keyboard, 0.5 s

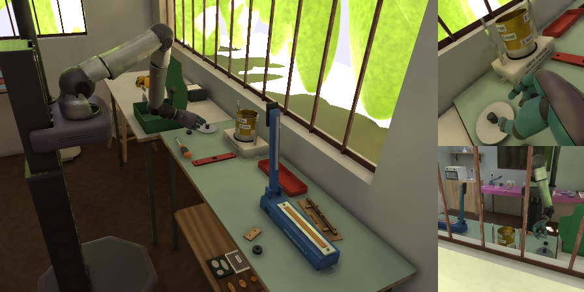R -68 724 1504, 47 55 69, 82 0 -57, 21, tips 15 21 124, 15 71 125, 6 43 74, -10 40 66, -21 39 59. Base. Camera 803, 2 50 87, 100 -3 0

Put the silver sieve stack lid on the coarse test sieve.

> thumb -1 0 0 index 0 4 0 little 1 0 0
